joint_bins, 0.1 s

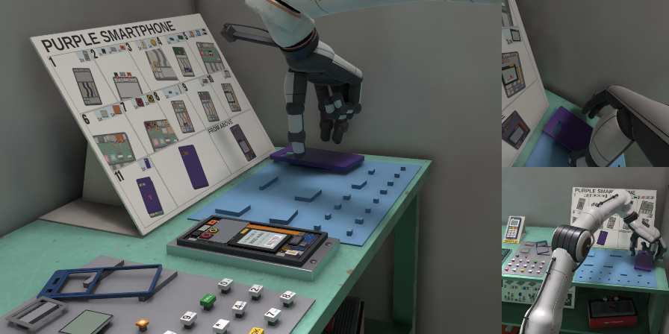R joints 17 38 59 -66 95 59, 695 -332 809, 0 -1 -100, -14 -99 1, 90, tips 22 11 177, 34 122 178, 9 122 178, -14 57 93, -30 56 84. Torso joints 238. Base. Camera 281 654 1098, 47 -83 -30, -88 -47 -5

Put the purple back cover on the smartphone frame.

128 128 129 128 127 129 168 128 128 128 128 128 128 128 128 128 128 128 128 128 128 128 128 128 128 128
